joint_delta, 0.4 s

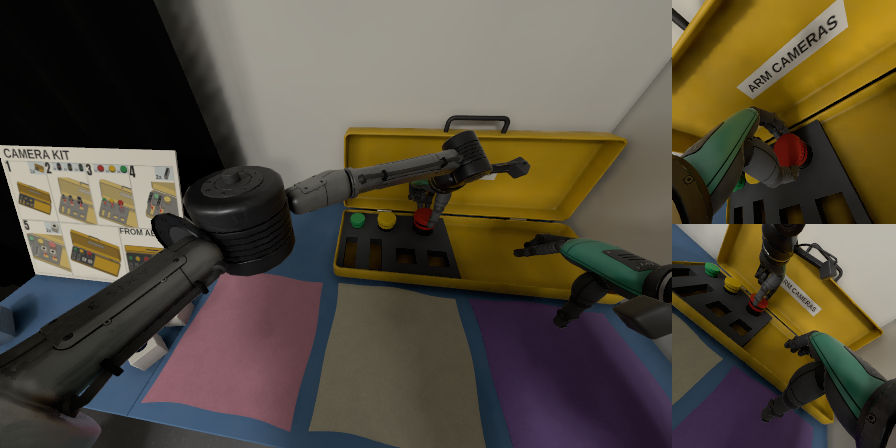R joints 2 29 24 144 42 -85 5, 438 -287 868, 21 5 -98, 96 15 21, 96, tips 15 -12 123, 21 106 124, 4 106 125, -13 107 122, -28 104 102. L joints 98 -10 -88 52 51 -77 72, 636 -142 839, -3 0 -100, -100 -9 3, 49, tips 15 -14 124, 24 -77 125, 6 -78 125, -10 -43 56, -22 -42 51. Torso joints 162. Base. Head 8 30. Camera 191 13 1207, 72 12 -69, 14 -99 -3

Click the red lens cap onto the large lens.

Rt500500500i500500500r500500500 L496500498500498502502485t502483497i499509499m500509498r500501500l500500500 B500500500 E500500
